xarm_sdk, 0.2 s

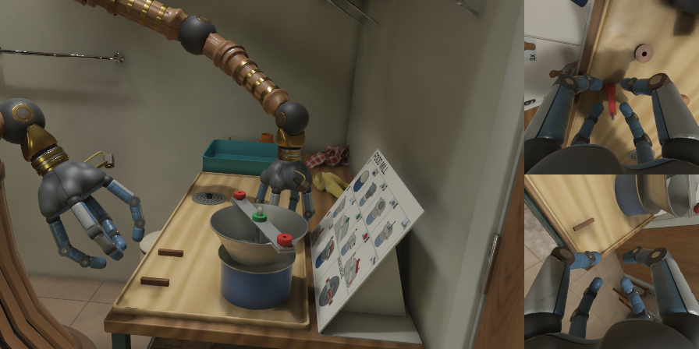R 554 -223 935, 62 2 -78, 40 -87 30, 59, tips 0 -40 179, 40 0 179, 0 39 179, -39 -1 179. L 806 166 855, -1 0 -100, -25 -97 0, 54, tips 0 37 179, 36 0 179, 0 -37 179, -36 0 179. Base. Camera 958 -901 1337, -19 93 -31, 97 22 6
right.set_servo_cartesian([554.4, -223.0, 935.0, 159.2, -33.3, 36.7])
right.set_gripper_position(258)
right.move_thumb(0.0, -39.5, 179.0)
right.move_index(39.9, 0.1, 179.0)
right.move_middle(-0.4, 39.4, 179.3)
right.move_ring(-39.3, -0.5, 179.2)
left.set_servo_cartesian([806.2, 165.6, 855.3, 179.9, 0.5, -14.3])
left.set_gripper_position(235)
left.move_thumb(0.0, 36.6, 178.9)
left.move_index(36.3, -0.1, 178.9)
left.move_middle(-0.3, -37.0, 179.1)
left.move_ring(-36.4, -0.3, 178.9)
base.move(0.0, 0.0, 0.0)

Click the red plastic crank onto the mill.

right.set_servo_cartesian([554.3, -223.4, 935.1, 159.4, -33.3, 36.6])
right.set_gripper_position(259)
right.move_thumb(0.0, -39.3, 179.4)
right.move_index(39.2, -0.4, 179.3)
right.move_middle(-0.4, 38.7, 179.2)
right.move_ring(-39.4, -0.4, 179.2)
left.set_servo_cartesian([806.5, 165.8, 848.2, 180.1, -0.2, -11.4])
left.move_thumb(0.0, 35.8, 179.2)
left.move_index(36.6, 0.0, 179.2)
left.move_middle(0.5, -36.4, 179.0)
left.move_ring(-36.5, -0.4, 178.9)
base.move(0.2, 0.0, 0.0)
